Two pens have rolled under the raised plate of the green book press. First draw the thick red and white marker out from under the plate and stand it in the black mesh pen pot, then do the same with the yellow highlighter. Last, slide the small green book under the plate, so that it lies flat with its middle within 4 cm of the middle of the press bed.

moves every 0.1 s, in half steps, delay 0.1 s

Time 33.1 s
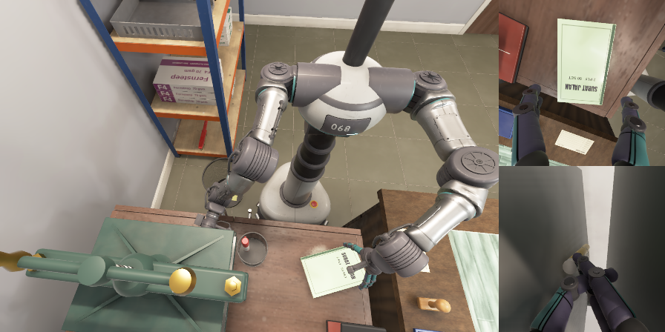C562 R466665270465519408494402483000t500525576i508496600m492499601e505608311 L567652260489599496476501597083t500550596i508451597m492451597e612602300

R532500537500516500500t500497502i500509503m500513502
R532498537500514500500m500514502
R529500532500512500500t500497503
R525500527500510500500i500509502m500512502
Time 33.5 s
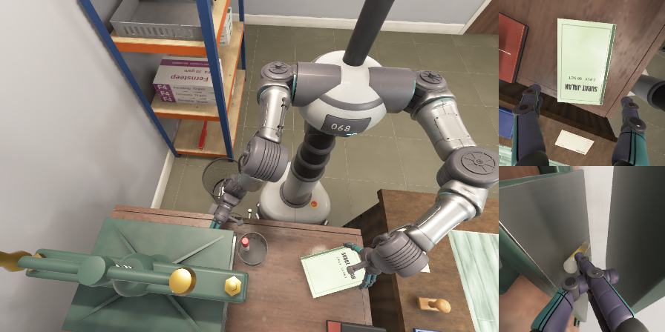C562 R473665278455519413492402483000t500526575i508498601m492500601e510605310 L567653260489599496476501597083t500550596i508451597m492451597e612602300

R518494520495508503500i500509502m500510502
R510484510486504508500m500509502
R511482515484500509500
R520484535t500497502
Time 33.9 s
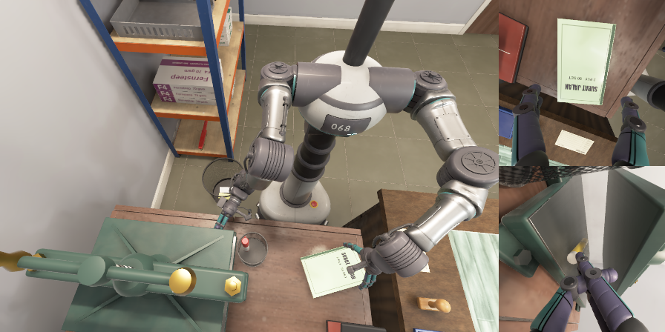C562 R476664282450514415493401488000t500525577i508498601m492499601e513605309 L567653260489599496476501597083t500550596i508451597m492451597e612602300

R526488545497500502500t500498502
R522492538
R514496524
R506498510
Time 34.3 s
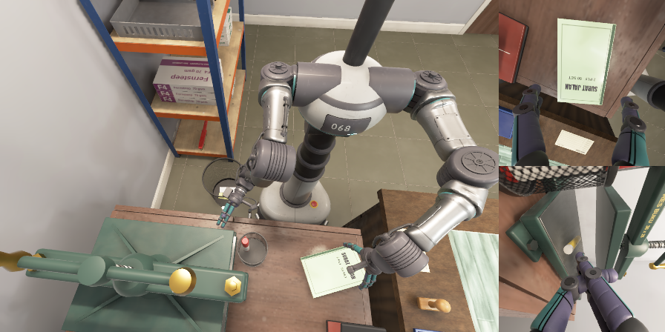C562 R481661290450509414496400492000t500525576i508498601m492498601e514606309 L567653260489599496476501597083t500550596i508451597m492451597e612602300

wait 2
Rt500498501i500511502m500510502
Rt500491506i500517503m500516503
Rt500476514i500529503m500528503
Rt500454520i500541500m500541500
